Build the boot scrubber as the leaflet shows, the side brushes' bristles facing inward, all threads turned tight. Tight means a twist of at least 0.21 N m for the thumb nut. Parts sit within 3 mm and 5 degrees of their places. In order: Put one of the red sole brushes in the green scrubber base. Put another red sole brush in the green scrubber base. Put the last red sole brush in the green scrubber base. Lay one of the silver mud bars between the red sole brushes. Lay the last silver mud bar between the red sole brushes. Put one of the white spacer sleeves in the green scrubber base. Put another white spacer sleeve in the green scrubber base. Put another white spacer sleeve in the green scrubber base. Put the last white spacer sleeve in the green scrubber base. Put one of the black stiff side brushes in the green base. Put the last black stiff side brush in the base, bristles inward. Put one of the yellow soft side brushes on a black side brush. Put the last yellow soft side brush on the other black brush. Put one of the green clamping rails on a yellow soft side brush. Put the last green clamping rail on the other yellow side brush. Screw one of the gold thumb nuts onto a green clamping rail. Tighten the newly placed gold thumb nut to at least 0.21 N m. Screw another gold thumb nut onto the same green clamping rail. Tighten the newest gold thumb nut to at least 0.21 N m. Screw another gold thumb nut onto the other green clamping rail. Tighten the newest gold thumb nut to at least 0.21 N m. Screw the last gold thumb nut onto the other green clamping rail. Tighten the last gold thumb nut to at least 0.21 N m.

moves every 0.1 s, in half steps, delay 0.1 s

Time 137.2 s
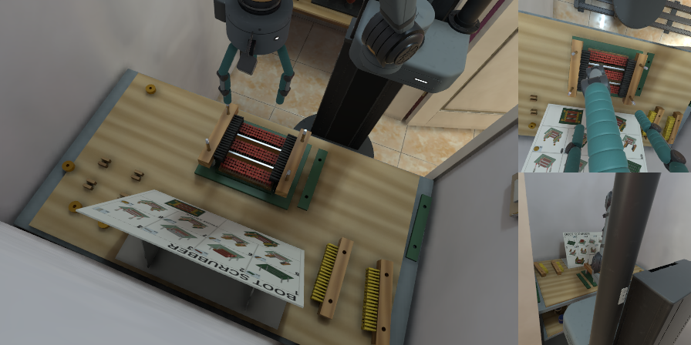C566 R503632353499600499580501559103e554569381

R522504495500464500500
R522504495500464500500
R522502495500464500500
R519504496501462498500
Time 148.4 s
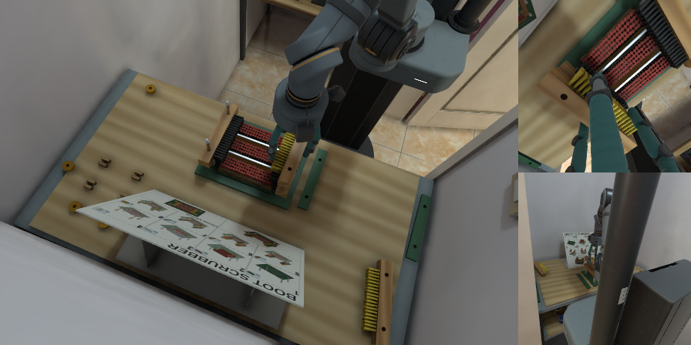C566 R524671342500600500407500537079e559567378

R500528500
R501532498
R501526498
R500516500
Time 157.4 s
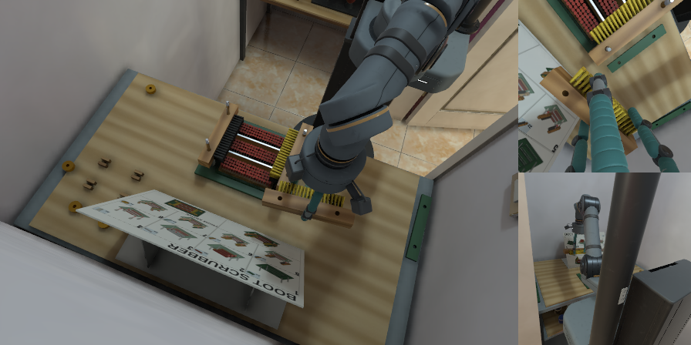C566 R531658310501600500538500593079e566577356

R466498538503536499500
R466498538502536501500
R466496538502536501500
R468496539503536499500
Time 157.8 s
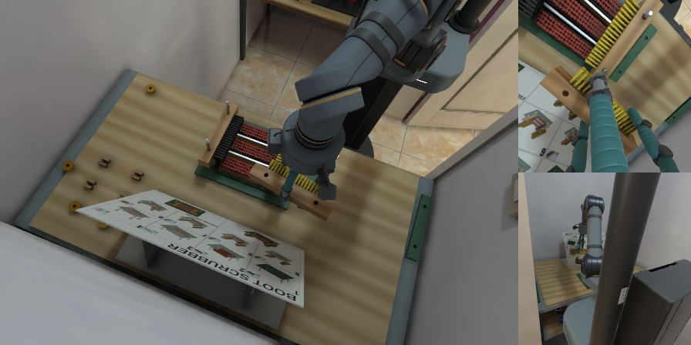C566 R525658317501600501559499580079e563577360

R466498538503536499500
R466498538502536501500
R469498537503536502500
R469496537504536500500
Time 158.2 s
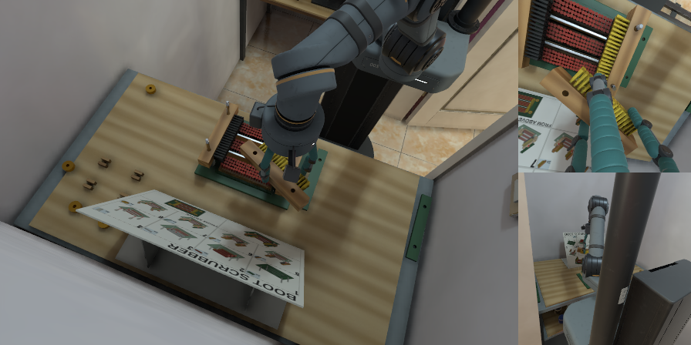C566 R517658326502600502580497560079e559576363

R466498538504536500500
R465498539502536501500
R466498538502536501500
R469496537503536502500
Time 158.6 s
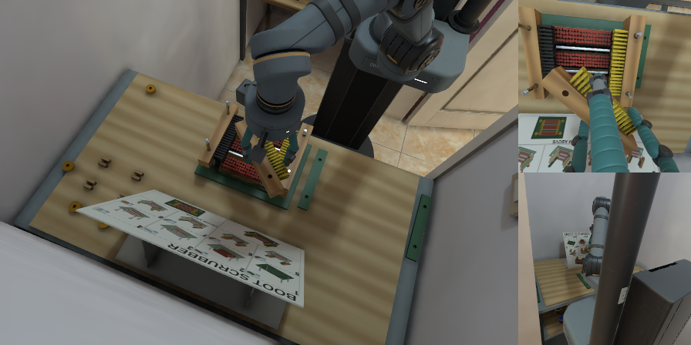C566 R510657334502600504593496536079e554577366

R467498536503536502500
R466498538503536502500
R467498541503538502500
R468498539503538502500
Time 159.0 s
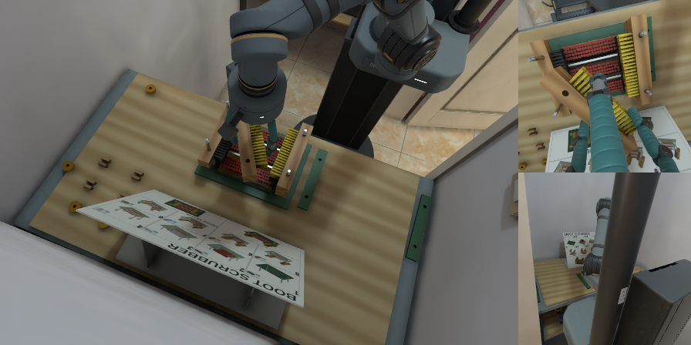C566 R502657342503600505600497508079e549578369

R467498536503536502500
R467498536503534502500
R466498538503536502500
R470506535502534501500e479516510
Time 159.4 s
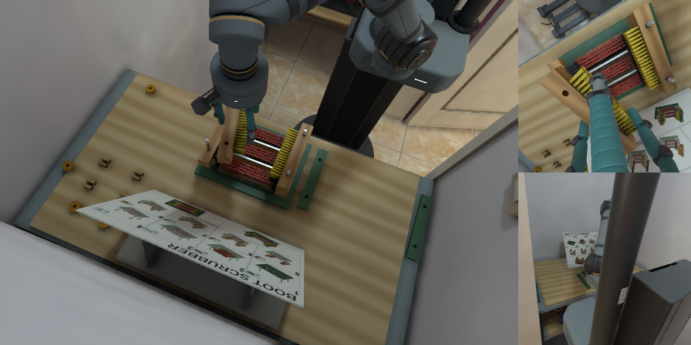C566 R495657351503600507598498479079e544580372

R474516529501528503500
R488524516501516503500
R497524505502504501500
R500516500
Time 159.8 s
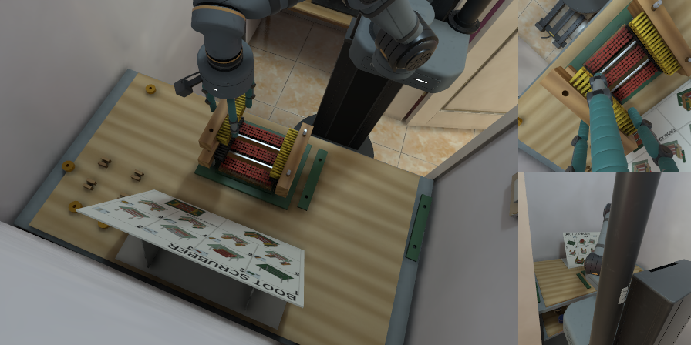C566 R490661356504600507593499463079e542583373

hold
hold
hold
R491500503
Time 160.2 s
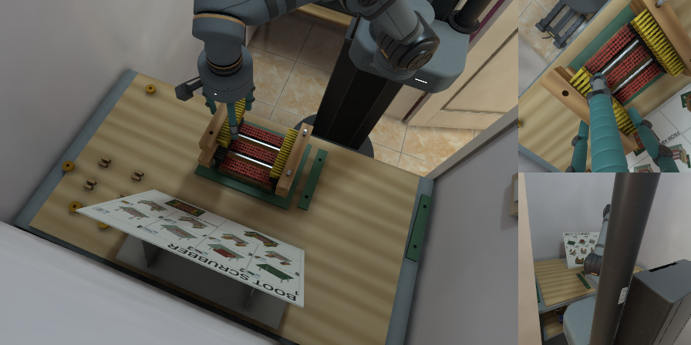C566 R490662356504600507593499463079e542583373

R481502504
R481502504
R488504504
R496504502501500503500
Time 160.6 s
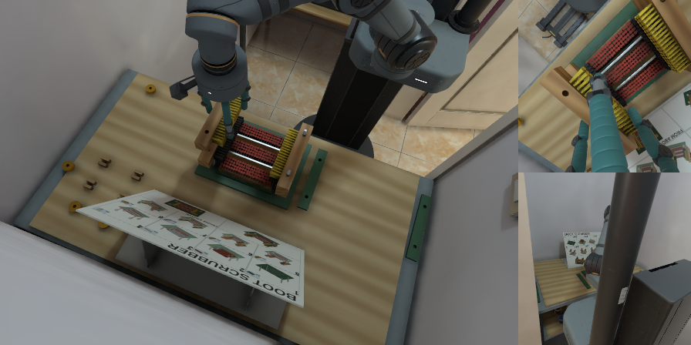C566 R487663357504600507593499463079e538584373

R499504502
R500508500
R500516500
R498518499
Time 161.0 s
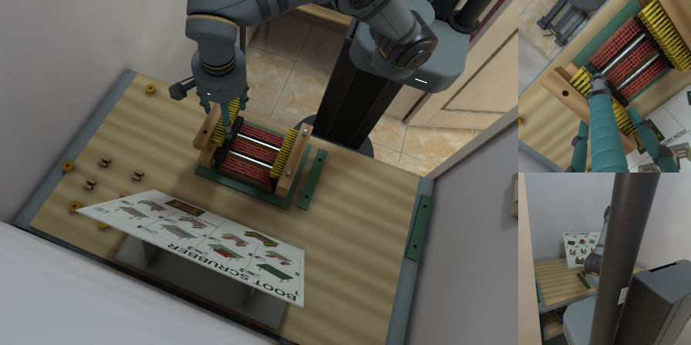C566 R487664357503600507593500463079e539585373

R497516501500500500500
R496512502
R496508502
R499504502
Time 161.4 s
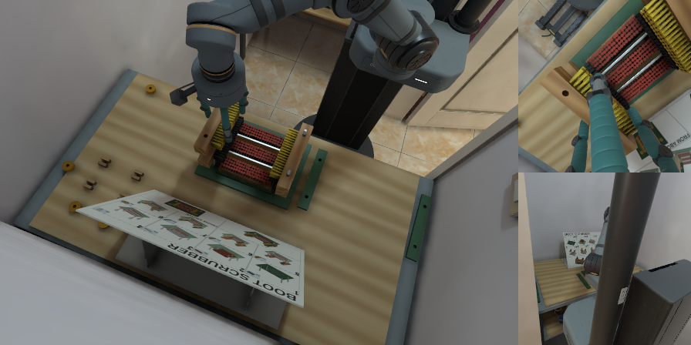C566 R487668357503600507593500463079e538586373

R503504499
R504504498
R506504499
R503508499
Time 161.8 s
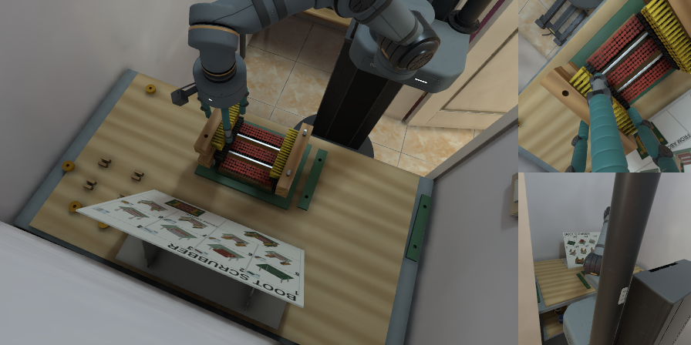C566 R487668357502600507593500463079e539586373

R497506501
R497502501
hold
hold
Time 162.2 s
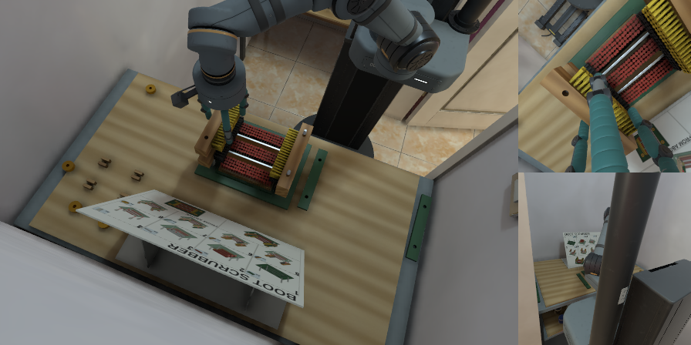C566 R487669357503600507593500463079e538586373

R500508500
R500518500
R500526500
R500532500
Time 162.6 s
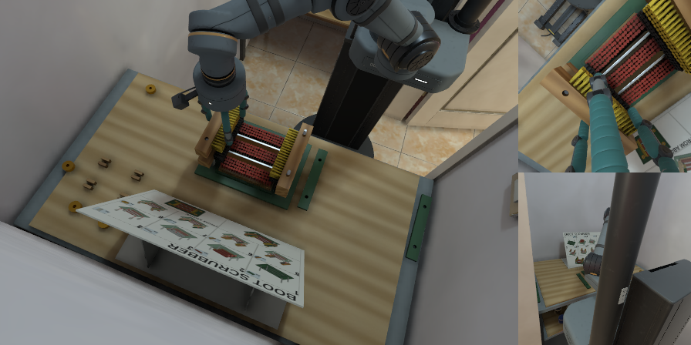C566 R487672357503600507593500463079e538588372

R498528499
R500516500
R500506500
R500502500500500500515
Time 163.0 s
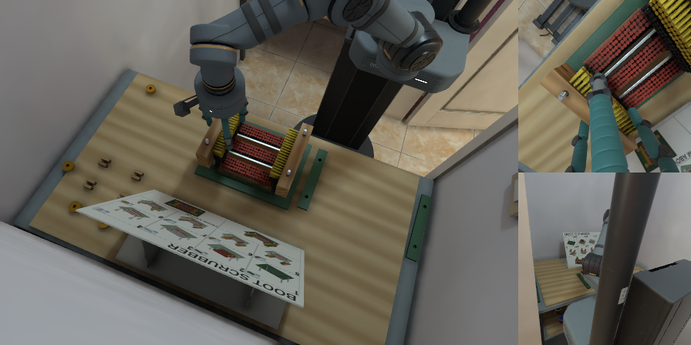C566 R487677357503600507593500463079e538589372

hold
hold
hold
hold
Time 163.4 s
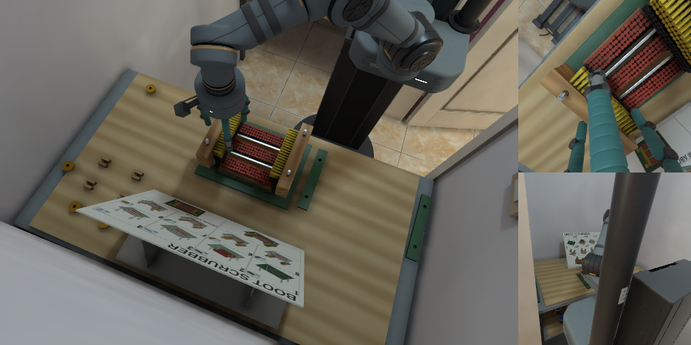C566 R487677357503600507593500463094e537589372

hold
R498488499
R499472497500498500500
R503458495500494500500
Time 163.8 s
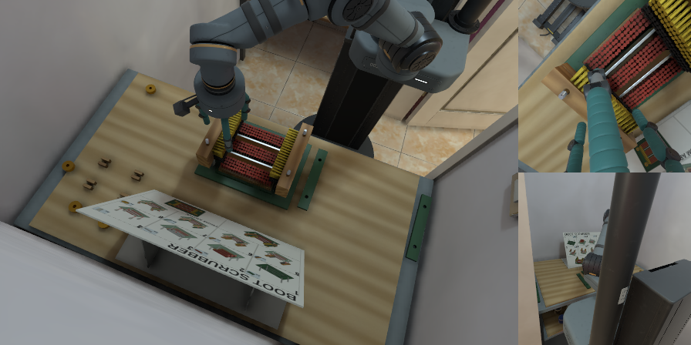C566 R486674356503600507593500464094e538588372

R509456494499486497460
R516470494499476497460
R520488494499468497460
R524498492498464496460
